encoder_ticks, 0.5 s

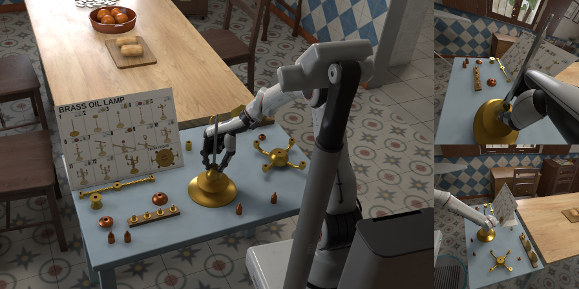R joints -1 25 109 39 63 -107, 554 179 864, -26 19 -95, 52 86 3, 9, tips 21 45 177, 22 88 178, 9 64 89, -15 61 79, -31 59 72. Torso joints 462. Camera -686 578 1975, 75 -24 -62, -27 -96 5
2041,2331,3287,2486,2766,833,9,21,45,177,22,88,178,9,64,89,-15,61,79,-31,59,72,462

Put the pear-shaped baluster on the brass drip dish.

2042,2339,3293,2501,2753,819,0,21,47,176,22,86,178,9,64,89,-15,61,79,-30,59,73,462
